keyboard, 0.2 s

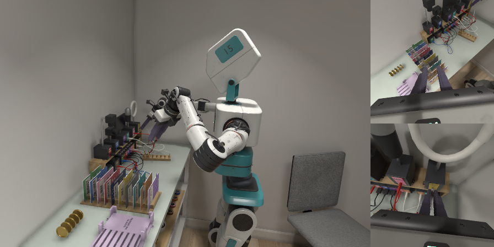R -292 607 1855, -58 81 13, 16 -4 99, 9. L -117 397 1088, -43 82 38, 67 0 75, 30. Base. Camera 767, 2 29 96, 100 -5 0

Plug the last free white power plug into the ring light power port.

R> r1 w2 x9
